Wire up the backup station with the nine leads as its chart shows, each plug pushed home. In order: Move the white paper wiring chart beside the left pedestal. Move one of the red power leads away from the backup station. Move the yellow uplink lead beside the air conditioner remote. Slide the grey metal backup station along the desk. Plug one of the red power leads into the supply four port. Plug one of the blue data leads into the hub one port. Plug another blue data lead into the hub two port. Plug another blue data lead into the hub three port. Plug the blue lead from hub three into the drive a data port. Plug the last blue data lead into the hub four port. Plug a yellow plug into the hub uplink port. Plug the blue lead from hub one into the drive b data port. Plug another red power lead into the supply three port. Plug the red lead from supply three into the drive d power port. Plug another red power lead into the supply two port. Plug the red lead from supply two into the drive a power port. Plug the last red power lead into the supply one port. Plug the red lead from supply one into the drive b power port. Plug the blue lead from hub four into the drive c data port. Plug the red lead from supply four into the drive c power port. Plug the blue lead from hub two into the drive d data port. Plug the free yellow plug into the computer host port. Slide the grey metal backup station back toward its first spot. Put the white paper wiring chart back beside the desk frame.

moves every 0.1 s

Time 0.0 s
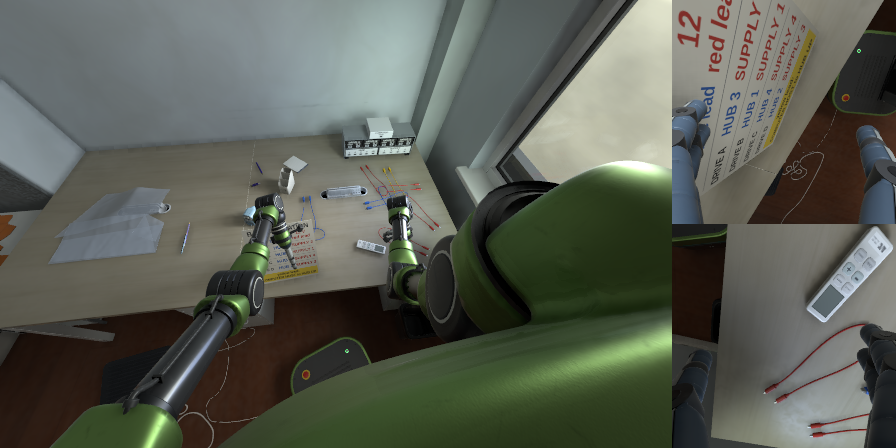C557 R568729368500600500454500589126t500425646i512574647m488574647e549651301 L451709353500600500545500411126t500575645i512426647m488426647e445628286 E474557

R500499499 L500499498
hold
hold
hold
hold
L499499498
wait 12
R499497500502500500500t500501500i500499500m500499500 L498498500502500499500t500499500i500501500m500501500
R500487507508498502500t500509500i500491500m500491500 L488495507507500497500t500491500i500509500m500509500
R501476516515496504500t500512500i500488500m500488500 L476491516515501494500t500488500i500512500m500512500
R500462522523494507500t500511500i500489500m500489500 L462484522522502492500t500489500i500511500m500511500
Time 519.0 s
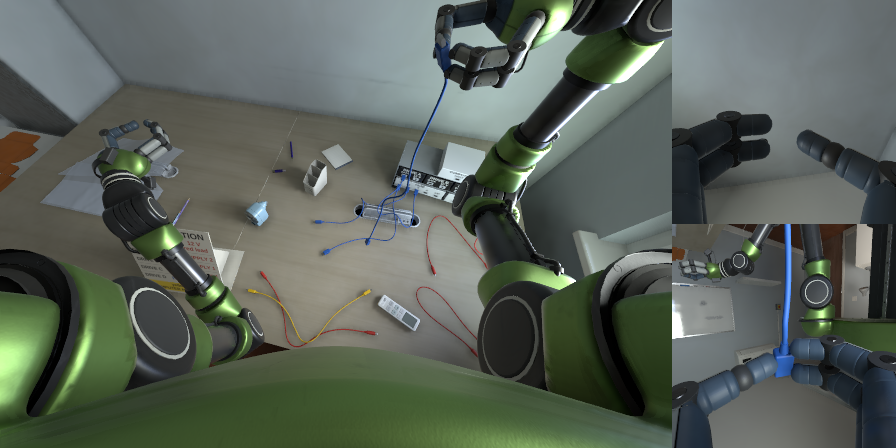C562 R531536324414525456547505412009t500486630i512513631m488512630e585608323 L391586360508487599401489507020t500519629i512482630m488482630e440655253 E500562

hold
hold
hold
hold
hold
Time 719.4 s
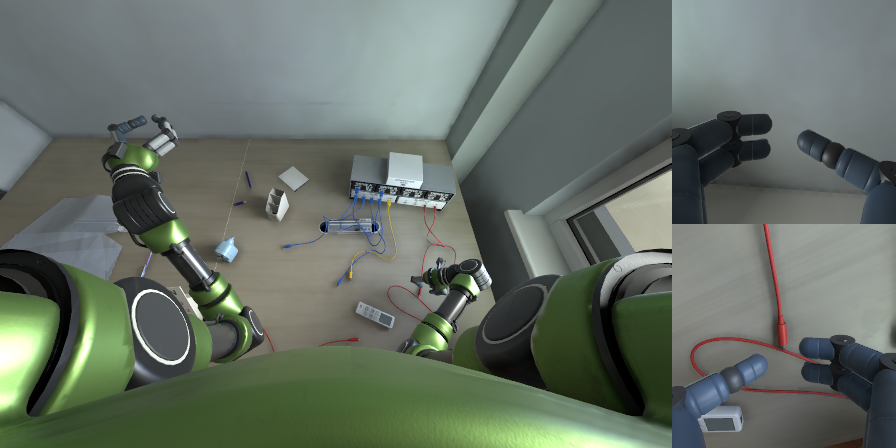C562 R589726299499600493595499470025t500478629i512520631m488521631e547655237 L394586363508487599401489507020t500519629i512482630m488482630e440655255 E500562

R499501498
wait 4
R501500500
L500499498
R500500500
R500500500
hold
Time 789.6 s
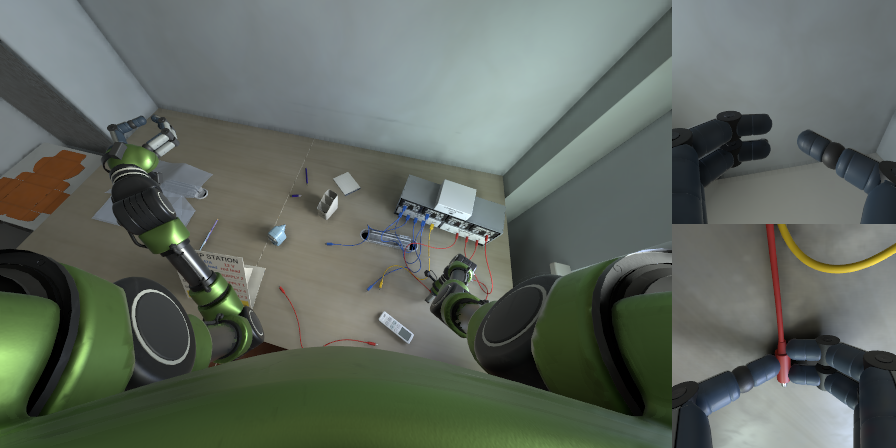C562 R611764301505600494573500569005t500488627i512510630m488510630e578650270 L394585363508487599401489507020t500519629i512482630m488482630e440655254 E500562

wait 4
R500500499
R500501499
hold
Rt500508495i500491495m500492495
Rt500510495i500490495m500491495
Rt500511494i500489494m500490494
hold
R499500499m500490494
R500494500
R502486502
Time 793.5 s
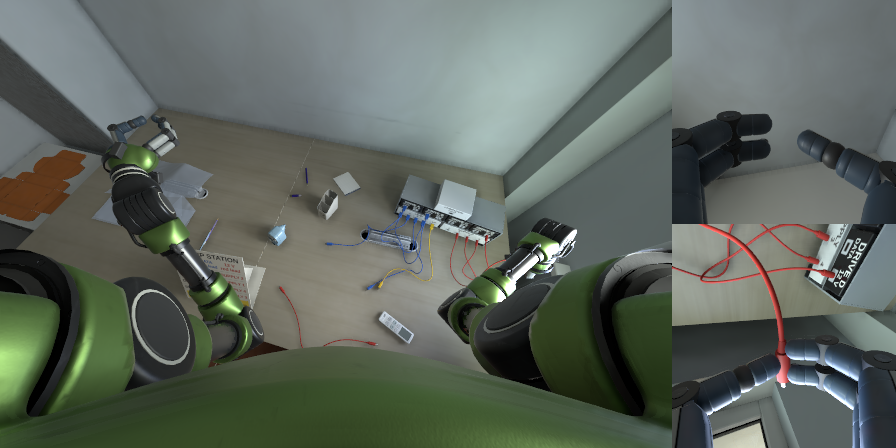C562 R670696320535588532499466594004t500489628i512510630m488509630e582650266 L394585363508487599401489507020t500519629i512482630m488482630e440655255 E500562

R545468520494495489500t500507496i500491495m500493496
R543461519497499489500
R539460517498501489500
R533462514499502491500t500508496
R526468511500502493500
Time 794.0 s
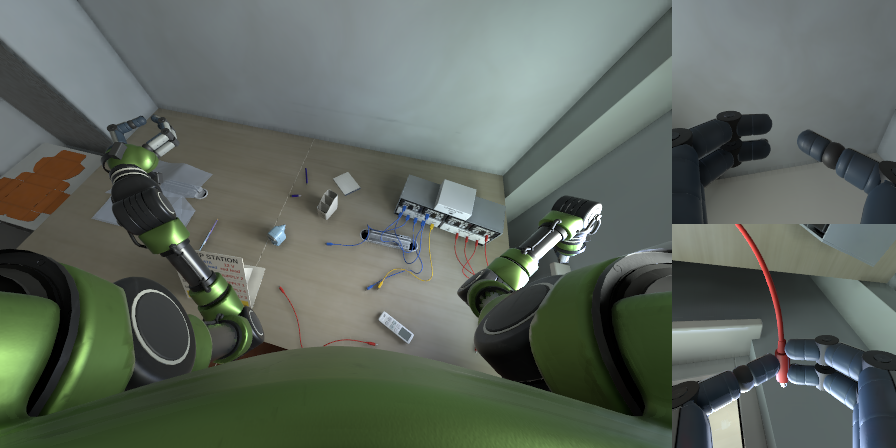C562 R690679329549583527491473596004t500488628i512510630m488509630e594642277 L394585363508487599401489507020t500519629i512482630m488482630e440655254 E500562

R516479506500501495500
R507490502
hold
hold
hold
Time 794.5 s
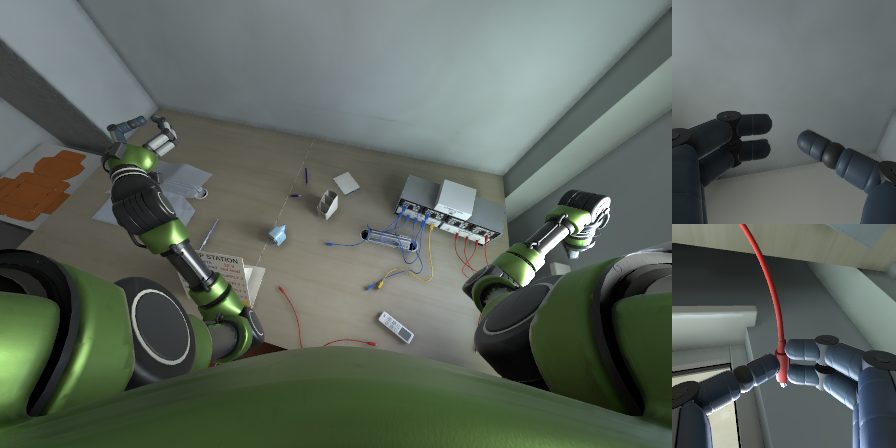C562 R693675330552581527491474596004t500488628i512510630m488509630e596640279 L394585363508487599401489507020t500519629i512482630m488482630e440655254 E500562

hold
hold
R498498499
hold
hold
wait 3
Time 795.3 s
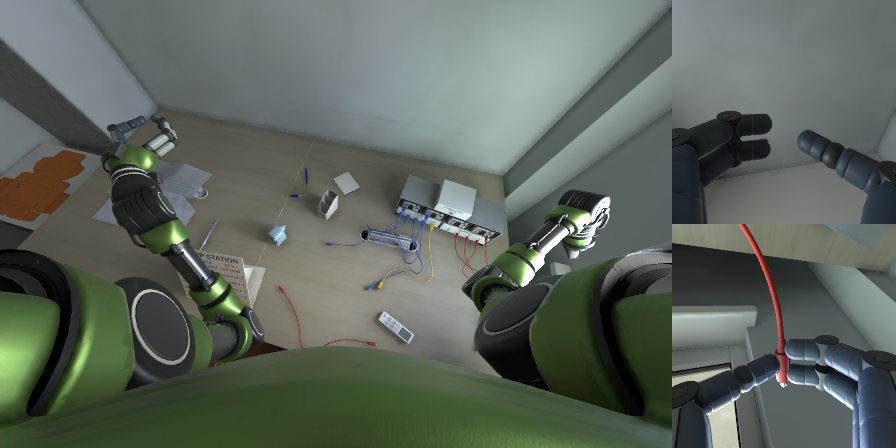C562 R693675330552581527491474596004t500488628i512510630m488509630e596640279 L394585363508487599401489507020t500519629i512482630m488482630e440655254 E500562

R499502498e500503500 L499503498e500503500
R499508498e500509500 L499509498e500509500
R499516499e501517500 L499517499e500517501
R499522499e501522501 L499523499e500523500
R499528499e500525500 L499529499e502525497
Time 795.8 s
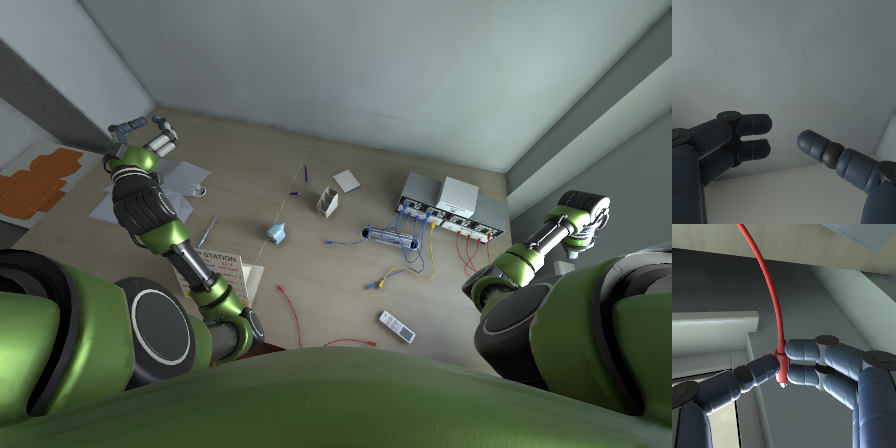C562 R693675330552581527491474596004t500488628i512510630m488509630e596639279 L394586363508487599401489507020t500519629i512482630m488482630e440654254 E500562

R499529499e500525500 L499530499e502525497
R499527499e500525500 L499528498e501525498
R499524499e501525501 L499524498e500525501
R499523499e501525501 L498523498e499525501
R499523499e501524501 L498524499e499525502
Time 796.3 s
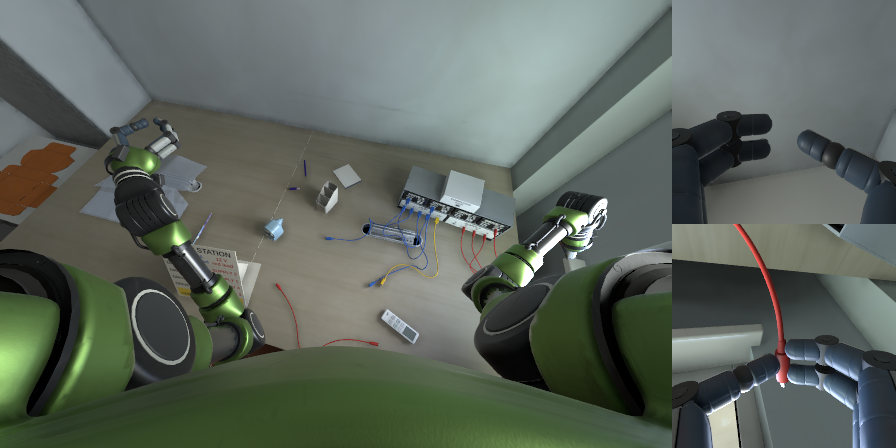C562 R693677330552581527491474596004t500488628i512510630m488509630e596639279 L394587363508487599401489507020t500519629i512482630m488482630e441654253 E500562

R499524499e500525500 L498526499e500525500
R499524499e500525500 L499525499e500525500
R499524499e500525500 L499524498e500525500
R499523499e501524500 L499523498e499525501
R499523499e501524500 L499524499e499525501
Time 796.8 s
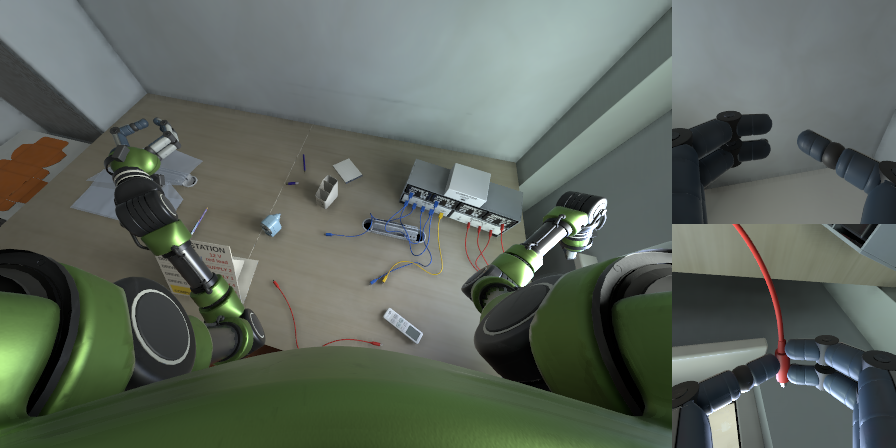C562 R693677330552581527491474596004t500488628i512510630m488509630e596639279 L394587363508487599401489507020t500519629i512482630m488482630e441654253 E500562

R499522499e501524500 L499523499e499525501
R499519499e501524501 L499520499e498524504
R499512499e501519501 L499514498e497520505
R499505499
hold
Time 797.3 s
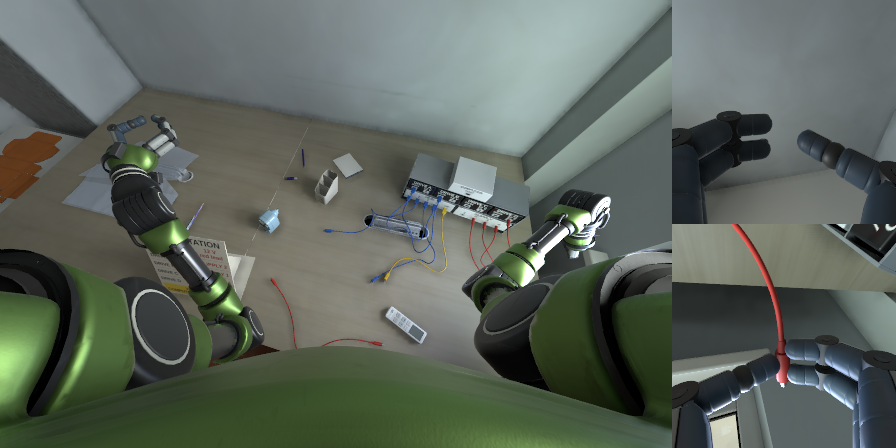C562 R693675330552581527491474596004t500488628i512510630m488509630e596640279 L394585363508487599401489507020t500519629i512482630m488482630e440655254 E500562

hold
hold
L499500499
hold
R498496498501499501500
R493487495501495504500
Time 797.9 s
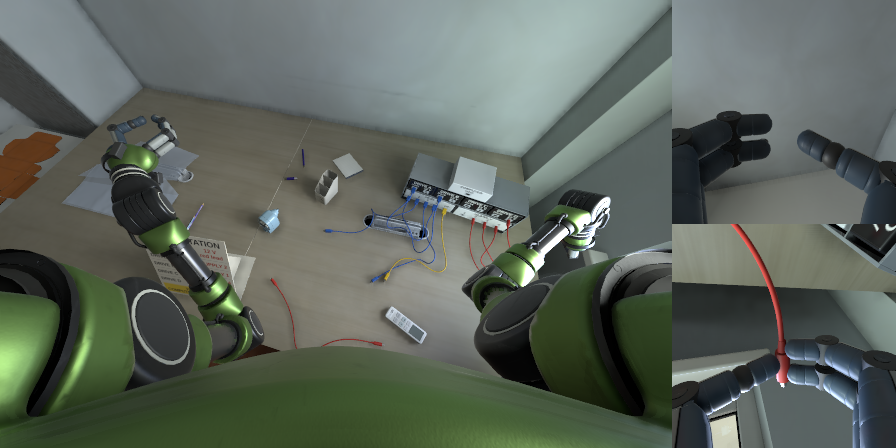C562 R693675330552581527491474596004t500488628i512510630m488509630e596640279 L394585363508487599401489507020t500519629i512482630m488482630e440655254 E500562

R485479493501489507500
R471477496501482510500
R458481501501477511500
R447488508502474512500t500509495i500490493
R440495512501473511500t500511494i500489493m500491495
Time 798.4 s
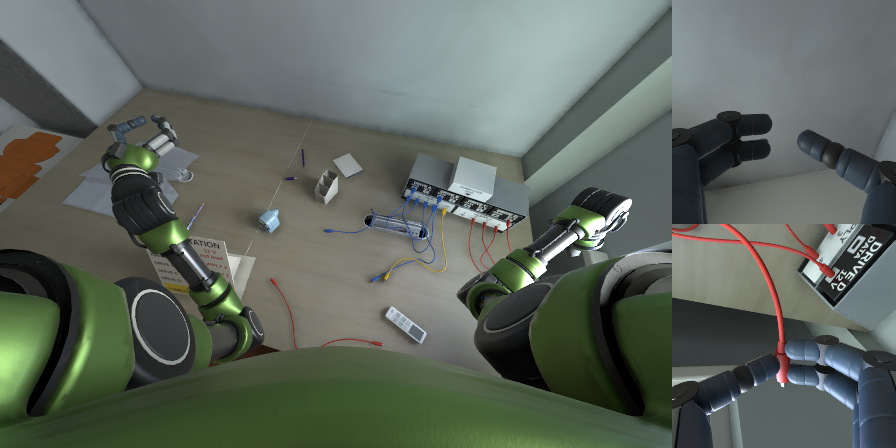C562 R678667330530587540469469590004t500488628i512510630m488509630e592644275 L394585363508487599401489507020t500519629i512482630m488482630e440655254 E500562

R437501515501473511500t500512493i500488492m500490494
R436505516501474510500
R436508516501475509500
R436509516500475509500i500487492
R436510516500475508500
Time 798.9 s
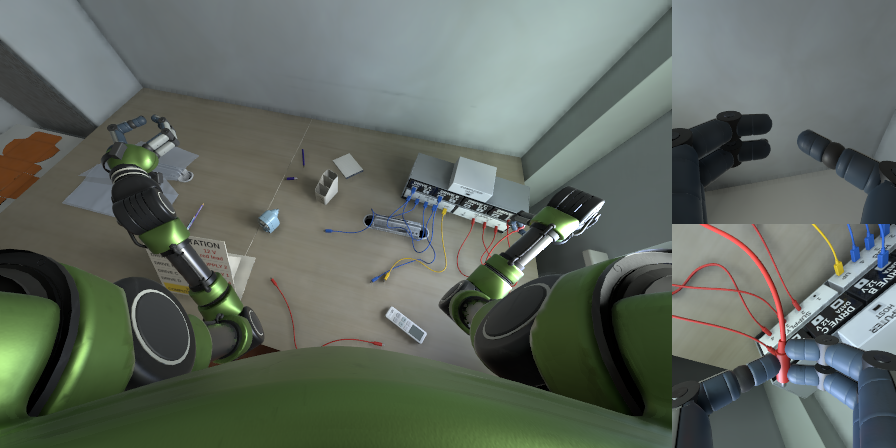C562 R652669337502588547443463574004t500489628i512510630m488509630e582649271 L394585363508487599401489507020t500519629i512482630m488482630e440655254 E500562

R436511516499476508500
R436513516499476507500 L499500499
R437515516498477507500
R439516518497478506500
R441518521496479506500
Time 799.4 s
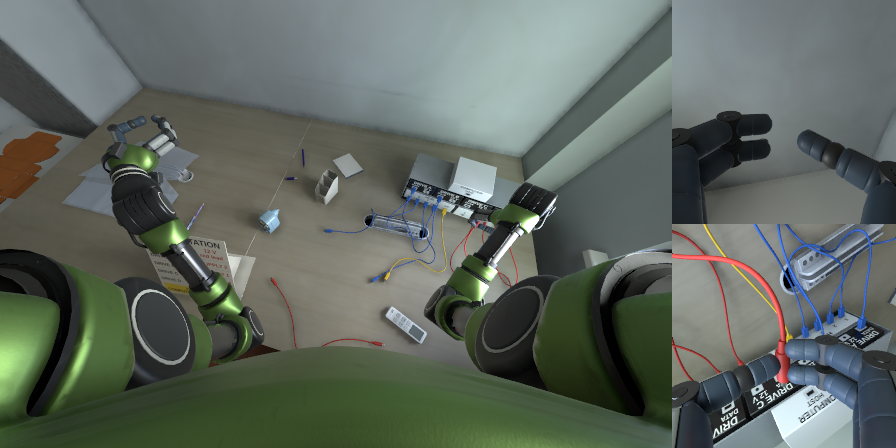C562 R620676345474589538423457547004t500489628i512510630m488509630e573652268 L394585363508487599401489507020t500519629i512482630m488482630e440655254 E500562

R444520526495481504500t500510494i500488492
R448522532493483502500
R456521540492487498500m500491495
R463519548491491495500t500511493m500490494
R473515555491496490500
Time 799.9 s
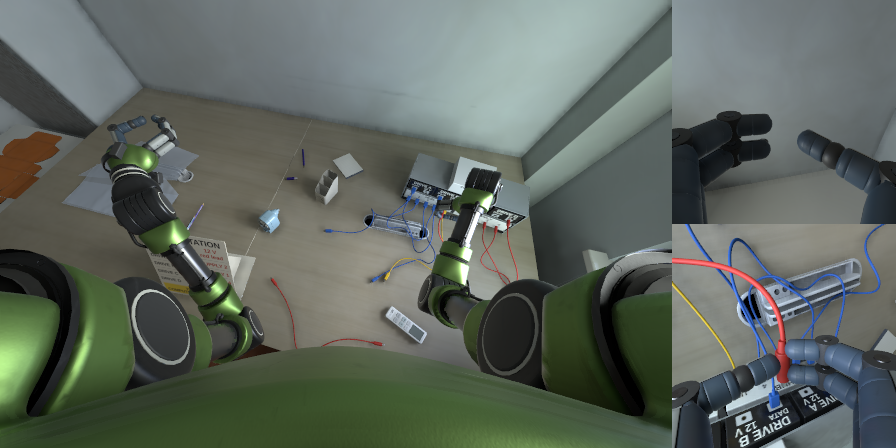C562 R597685360466592520414461532004t500489628i512510630m488509630e569649278 L394585363508487599401489507020t500519629i512482630m488482630e440655254 E500562

R482510558492499487500i500487491
R489506555494502485500
R494508546496503486500
R497516531498502490500
R499524518500501494500
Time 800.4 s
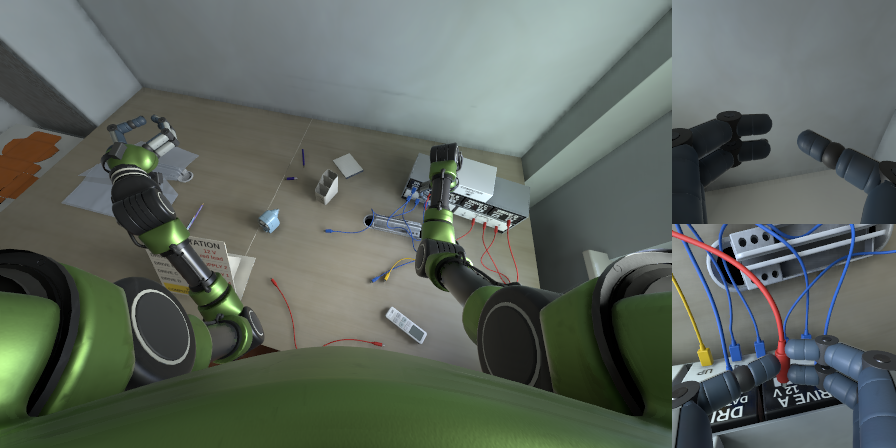C562 R592691383485598511409482536004t500489628i512510630m488509630e567639298 L394586363508487599401489507020t500519629i512482630m488482630e440655254 E500562

R500529507
R500527502
R500517499
Rt500509496i500489493m500491495
Rt500507497i500490494m500493496
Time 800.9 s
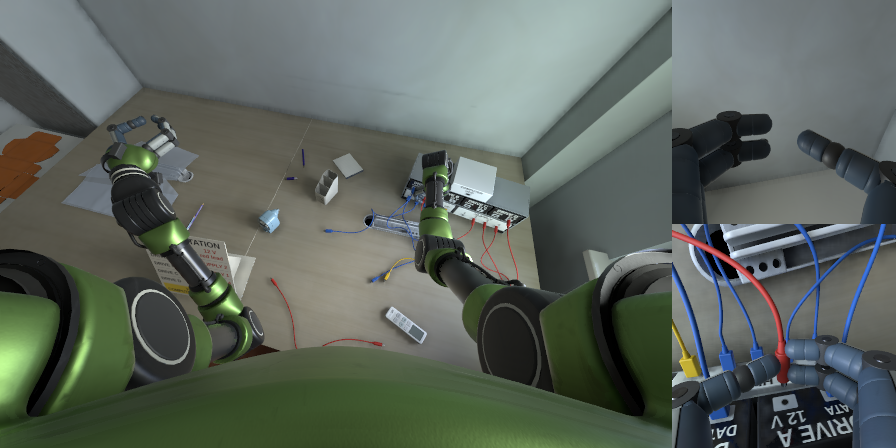C562 R592701385487599511408484536004t500489628i512510630m488509630e567638300 L394585363508487599401489507020t500519629i512482630m488482630e440655254 E500562

hold
hold
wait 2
R501499499
R502499499
hold
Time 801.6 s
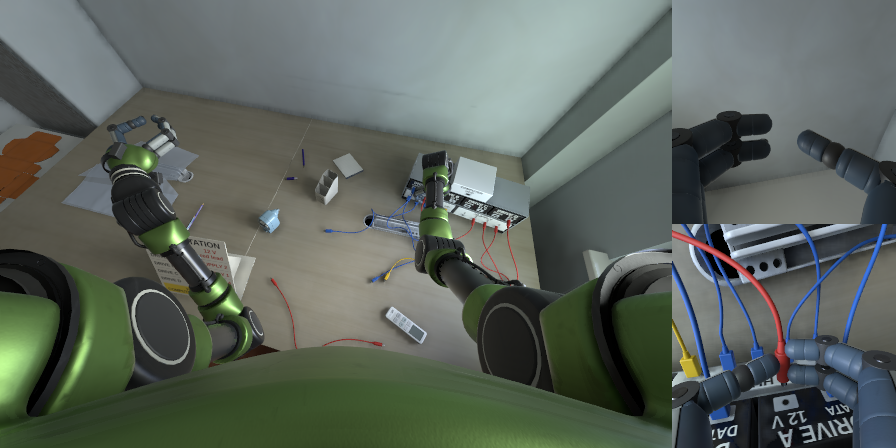C562 R592701385487599512408484536004t500488628i512509630m488509630e567638300 L394585363508487599401489507020t500519629i512482630m488482630e440655254 E500562

hold
hold
R501501504500499499500
R502503508
R504503511500499499500
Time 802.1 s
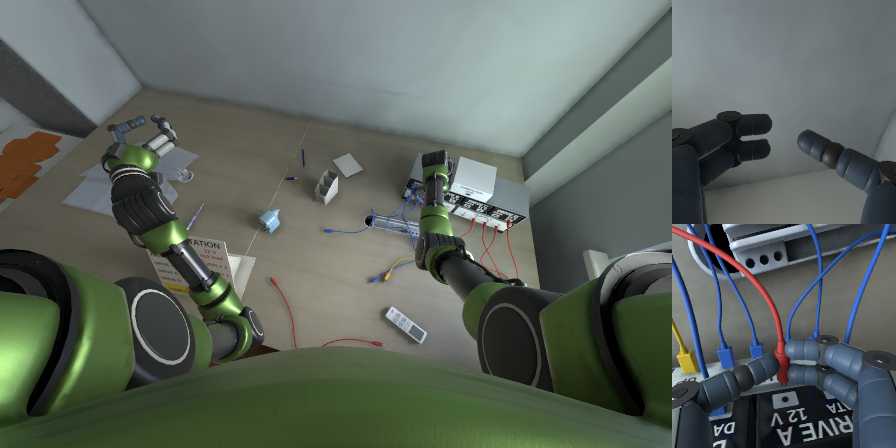C562 R593702387488599511408485536004t500488628i512509630m488509630e567637302 L394585363508487599401489507020t500519629i512482630m488482630e440655254 E500562

R505502510500499499500
R505500510
R504499507
R503498506
R503499504
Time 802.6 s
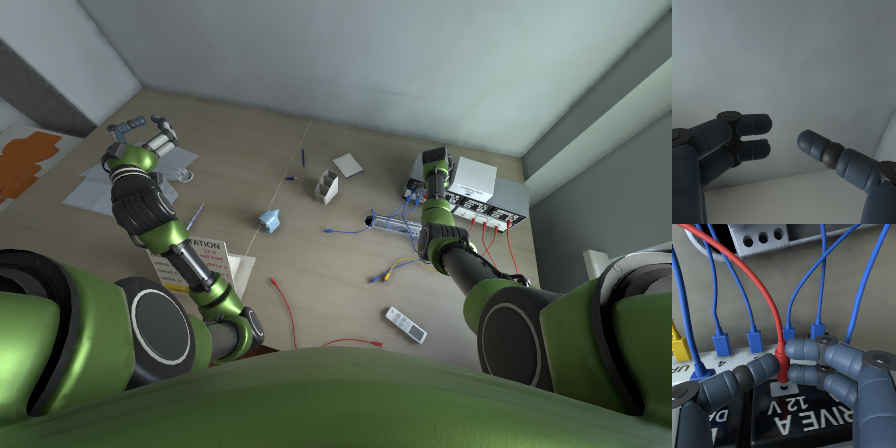C562 R595702391489599511407485535004t500488628i512509630m488509630e568633306 L394585363508487599401489507020t500519629i512482630m488482630e440655254 E500562

R502499504
R502498504
R503498505t500509495i500490493
R503499506t500510494i500489492m500491495
R503499506t500511493i500488491m500490494
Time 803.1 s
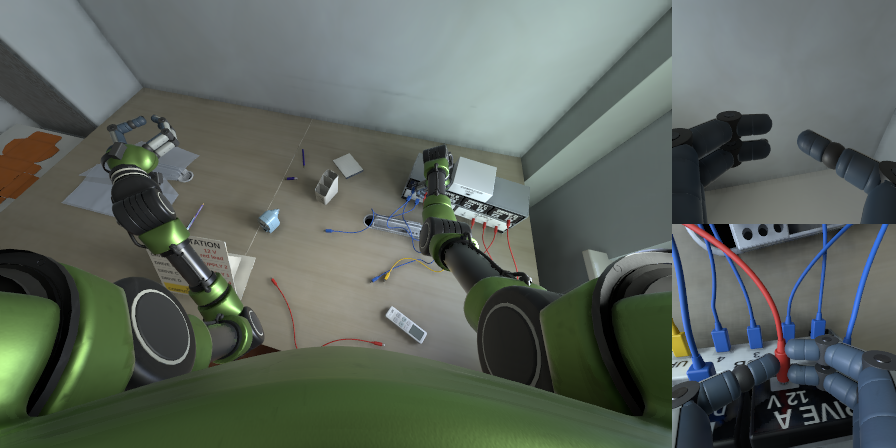C562 R596702393489599511407485535004t500488628i512510630m488509630e569631309 L394585363508487599401489507020t500519629i512482630m488482630e441655254 E500562

R504498507t500512493i500487491
R504498508
R505498509
R504499509
R504498509
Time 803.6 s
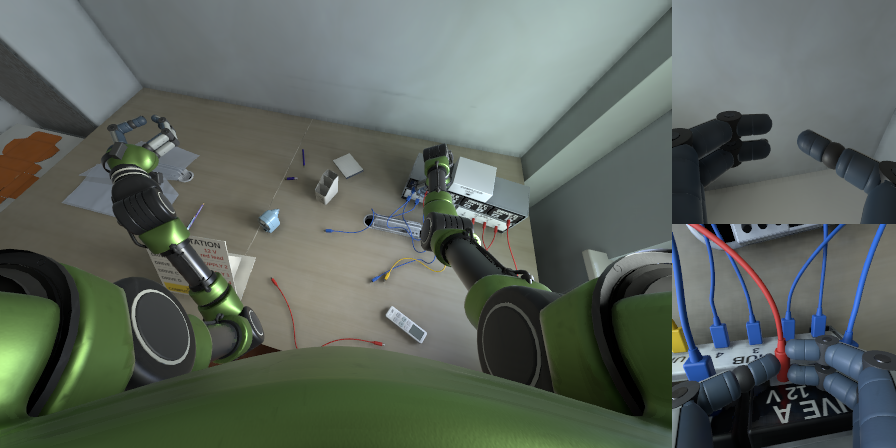C562 R597702395489599510407486535004t500489628i512510630m488509630e570629312 L395585363508487599401489507020t500519629i512482630m488482630e441655255 E500562

Rt500513491i500489494
hold
hold
R503498505
R501498501
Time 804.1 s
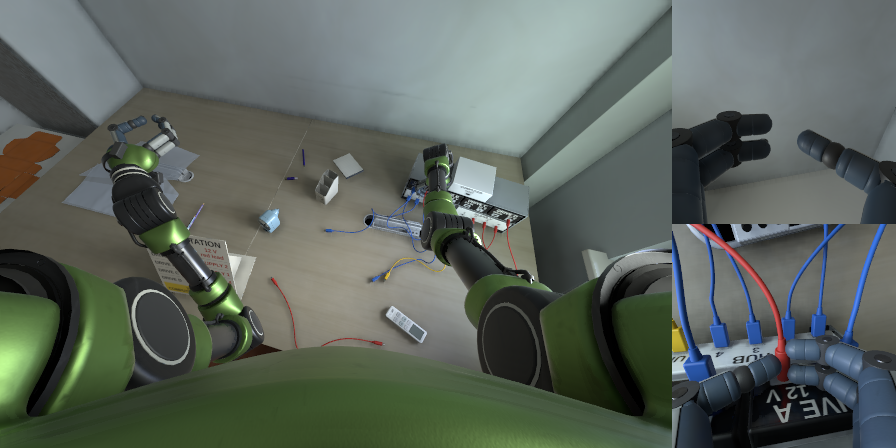C562 R597702395489599511407486535003t500489627i512510630m488509630e570628313 L395586364508487599401489507020t500519629i512482630m488482630e441655255 E500562

R500498498
R498498496
R498498496
hold
Rt500510494i500490494
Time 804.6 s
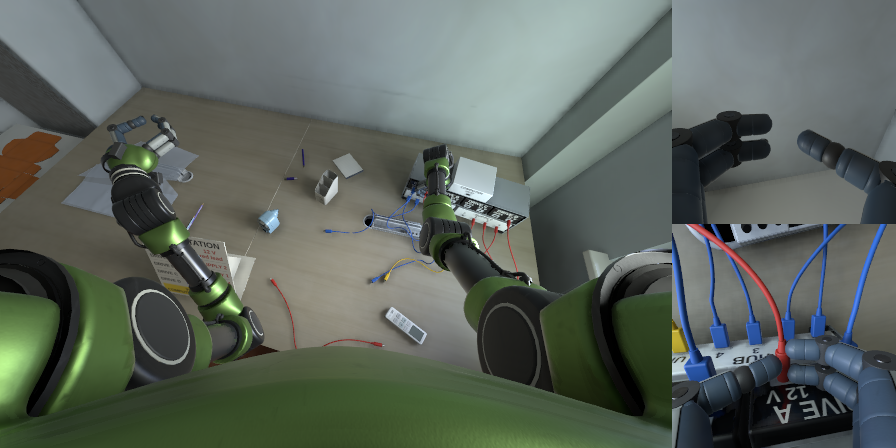C562 R596702393489599512407485535003t500490626i512510630m488509630e569631309 L394585363508487599401489507020t500519629i512482630m488482630e440655254 E500562

Rt500511493i500489493m500489493
hold
R500499498
hold
hold
R499498498
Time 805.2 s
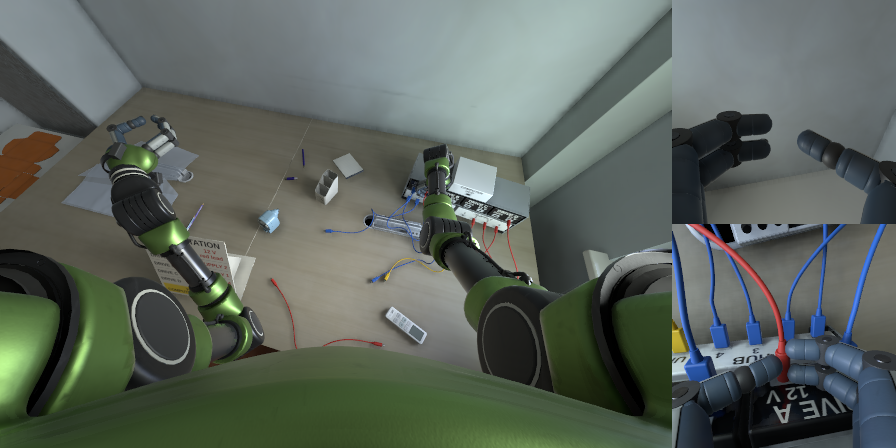C562 R596702393489599511407485535003t500490626i512510630m488509630e569630309 L394585363508487599401489507020t500519629i512482630m488482630e440655254 E500562

Rt500509495i500490494m500491494
Rt500504498i500496498m500496498
Rt500499500i500501500m500501500
Rt500498500i500502500m500502500
Rt500497500i500503500m500503500
R500500499t500496500i500504500m500504500
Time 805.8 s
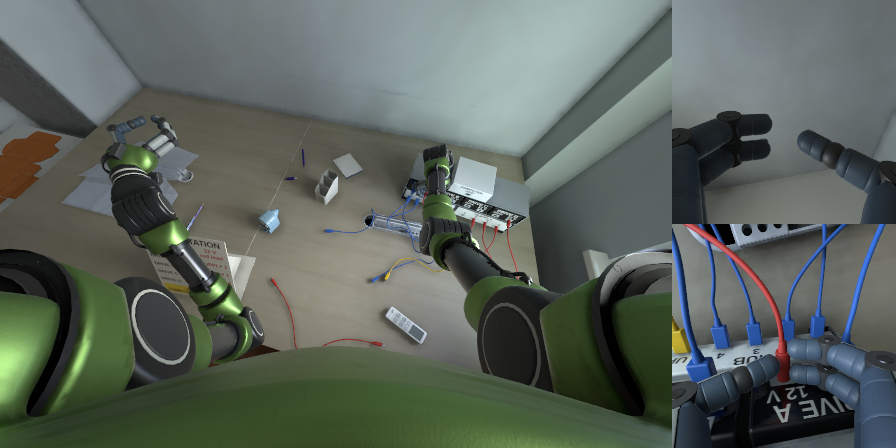C562 R596702393489599511407485535006t500488627i512511631m488511631e569631309 L394585363508487599401489507020t500519629i512482630m488482630e440655254 E500562

Rt500493501i500507500m500507500
Rt500494502
hold
Rt500498502
hold
R498497495
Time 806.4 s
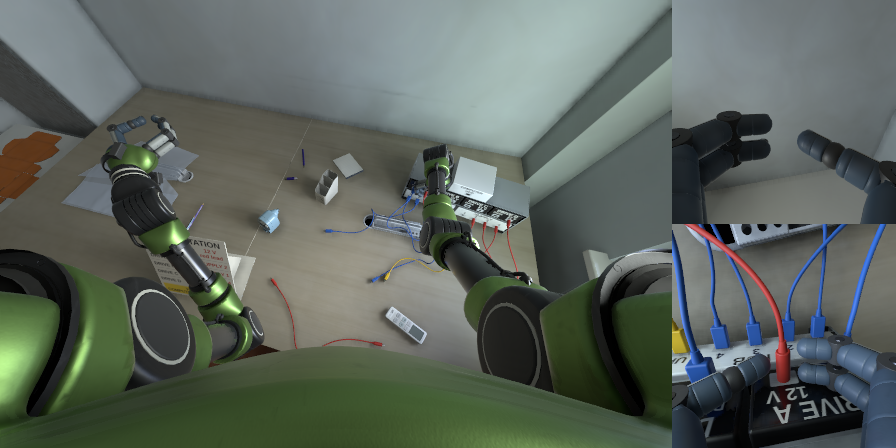C562 R596702393489599511407485535021t500481629i512518631m488518631e569630309 L394585363508487599401489507020t500519629i512482630m488482630e440655254 E500562

R495494490
R492487484
R490480480
R485473478499499499500
R479470476498498498500
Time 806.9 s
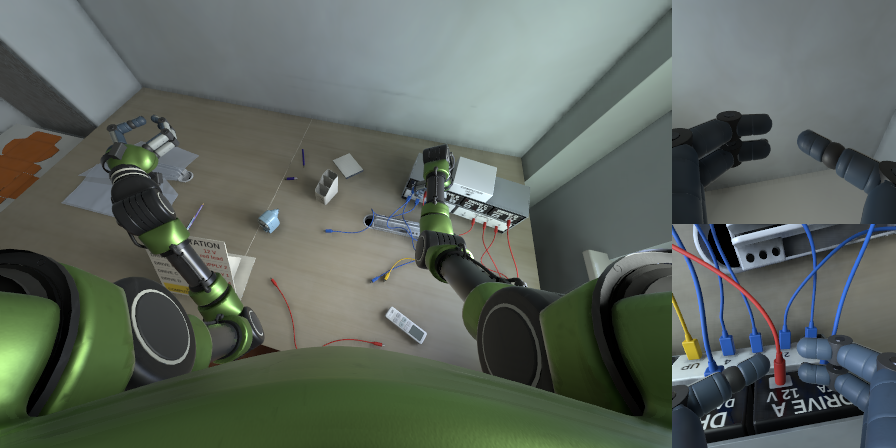C562 R592695387489599511407486535021t500480629i512519631m488518631e567637301 L394585363508487599401489507020t500519629i512482630m488482630e440655254 E500562

R466475474496495496500
R454484471494493494500
R443494468494490493500
R437499465495489493500
R435501462496487494500
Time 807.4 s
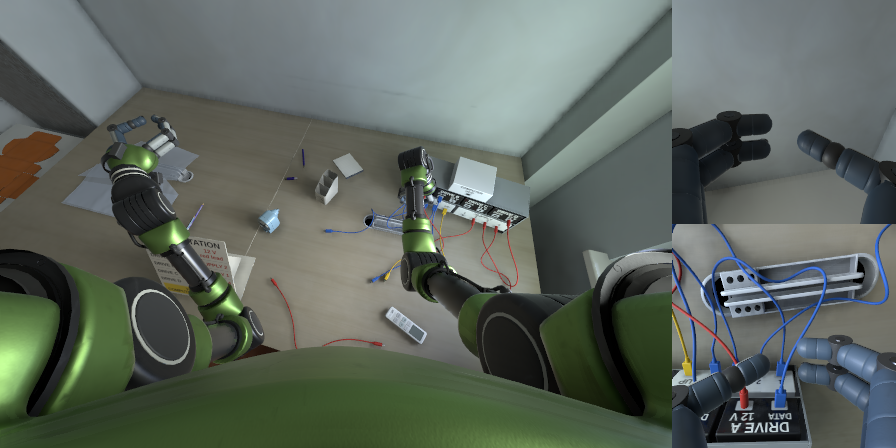C562 R572689373498600504403497524021t500480629i512519631m488518631e556645290 L394586363508487599401489507020t500519629i512482630m488482630e440655254 E500562

R435500461498486496500
R435499461500484498500
R436498461501483501500
R436496462503482503500
R435495463504481504500
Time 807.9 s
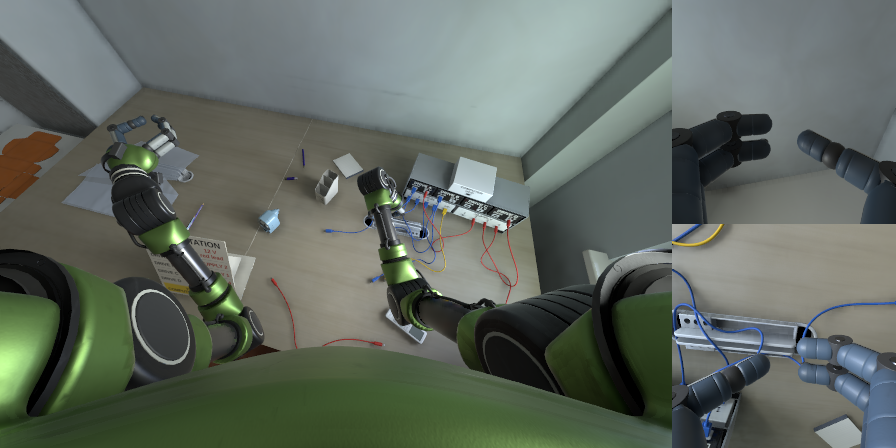C562 R543688356500600505400500500021t500480629i512519631m488518631e549652272 L394586363508487599401489507020t500519629i512482630m488482630e441655254 E500562

R434495464506480505500
R434494465507479506500
R434493467508478507500
R434493468509478507500
R434493468509478508500
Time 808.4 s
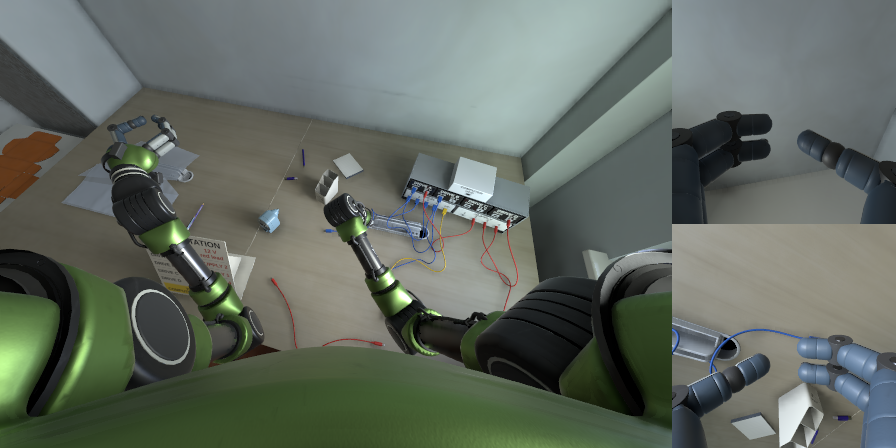C562 R513685341490598514406495467021t500480629i512519631m488518631e549655259 L395586363508487599401489507020t500519629i512482630m488482630e441655254 E500562

R434494468510479508500
R436494468510480508500
R439494468509481508500
R447494471508484508500
R456495474506486507500
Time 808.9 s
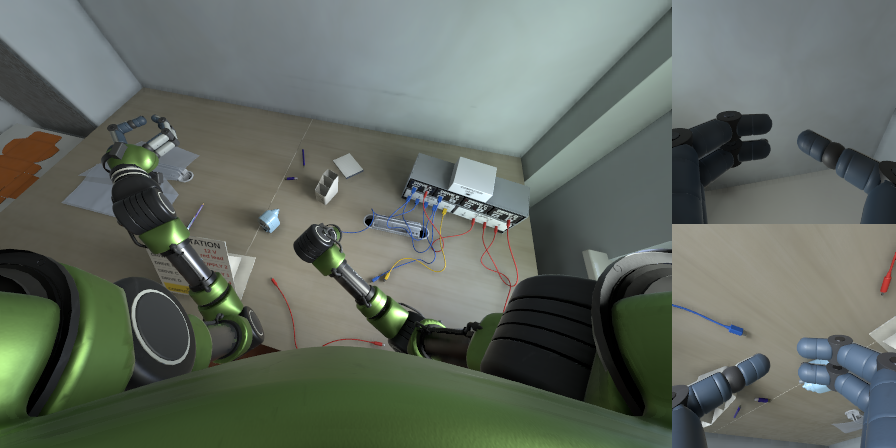C562 R487683328475594522419493441021t500480629i512519631m488518631e550655252 L395586363508487599401489507020t500519629i512482630m488482630e441655255 E500562

R471497483504491505500
hold
R496499497
hold
hold
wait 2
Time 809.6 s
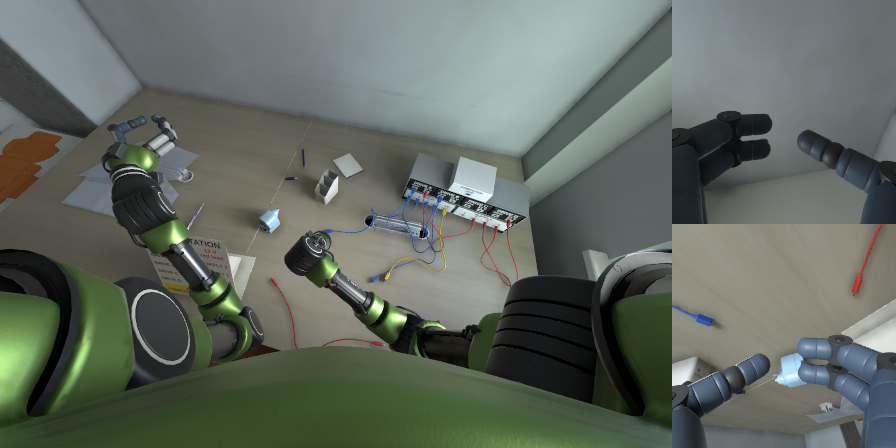C562 R477682322468592524426491433021t500480629i512519631m488518631e550655251 L395586363508487599401489507020t500519629i512482630m488482630e441655255 E500562

R501500500
R502500500
R502500500
hold
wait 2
B498505500
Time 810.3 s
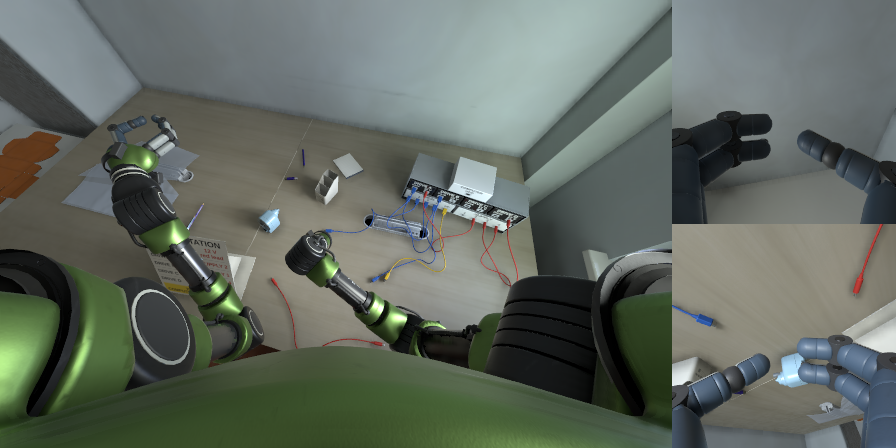C562 R477682322468592524426491433021t500480629i512519631m488518631e550655251 L395586363508487599401489507020t500519629i512482630m488482630e441655255 E500562

B492516500
B485530500
B480541500
B476548500
B475552499
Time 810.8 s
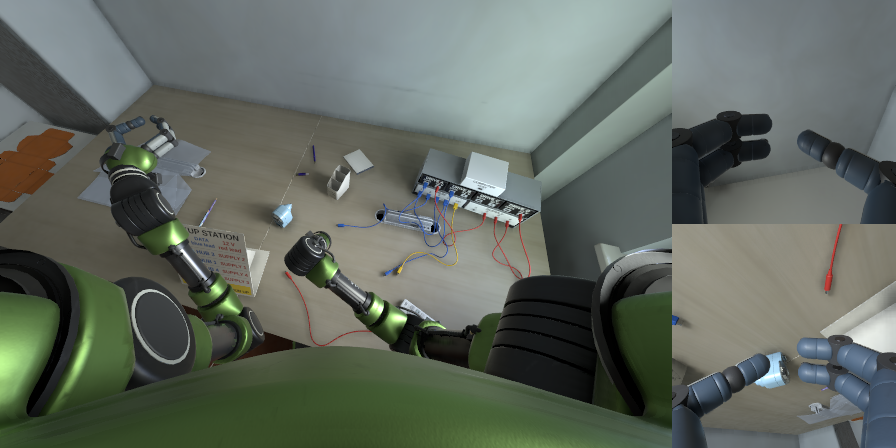C562 R476682321467592524426491433021t500480629i512519631m488518631e549655250 L394585362508487599401489507020t500519629i512482630m488482630e439655253 E500562

B477551499
B479544501
B483534501
B488521500
B495508500
